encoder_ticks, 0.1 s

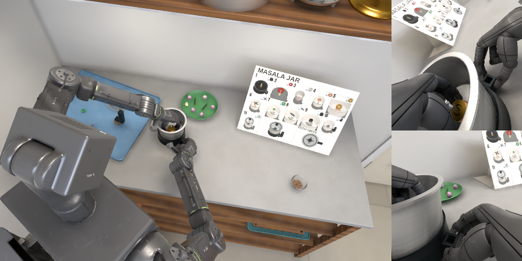R joints 29 5 -64 75 -11 -40 109, 524 131 24, 18 68 -71, 97 -25 0, 16, tips 13 23 104, 20 52 105, 5 52 105, -8 36 47, -18 35 43. L joints 73 50 -108 93 53 -27 35, 538 205 51, -2 0 -100, -86 50 2, 34, tips 13 -16 105, 20 -63 105, 6 -62 105, -8 -34 50, -18 -34 45. Torso joints 796. Base. Camera 43 -269 1082, 45 31 -83, 62 -78 5
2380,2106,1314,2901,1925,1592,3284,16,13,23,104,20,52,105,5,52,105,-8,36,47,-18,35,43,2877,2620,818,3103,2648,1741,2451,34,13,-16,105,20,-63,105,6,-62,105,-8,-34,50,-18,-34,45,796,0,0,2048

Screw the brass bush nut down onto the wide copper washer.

2380,2107,1315,2902,1926,1592,3284,1,15,42,98,18,42,102,5,44,102,-8,37,47,-18,35,43,2752,2586,979,3168,2355,1403,2958,32,13,-17,105,20,-62,105,6,-62,105,-8,-34,51,-18,-34,47,796,0,0,2048
